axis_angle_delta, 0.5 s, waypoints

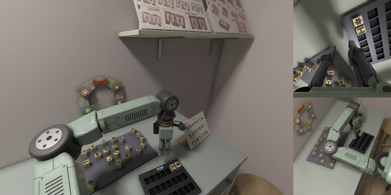R 549 -329 83, 0 0 -100, -85 52 0, 31. Base. Camera 235 -48 531, 78 -48 -41, -52 -85 0

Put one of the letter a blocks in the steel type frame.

position: 11.9 1.5 0.7; rotation: -0.01 -0.01 -1.00 45.7
base: 0.0 0.0 0.0
